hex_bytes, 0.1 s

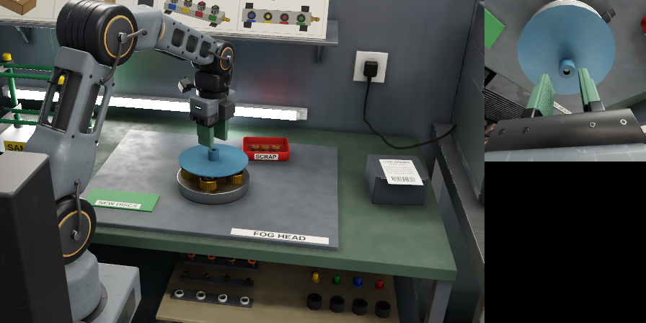R -51 556 1172, 1 100 1, 61 -1 79, 37. Base. Camera 698, 1 47 88, 100 -3 0

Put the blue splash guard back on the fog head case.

7F575474B8008008002D0800800800
